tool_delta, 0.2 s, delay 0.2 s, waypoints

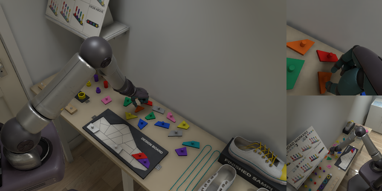R -16 910 895, 0 100 0, 82 0 58, 11, tips 15 29 125, 15 65 126, 6 44 74, -10 40 66, -21 39 60. Camera 955, 0 69 72, 100 -1 0

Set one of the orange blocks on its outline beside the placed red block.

R500500520500500500490t500507500i500492500m500499499r500500498l500500500
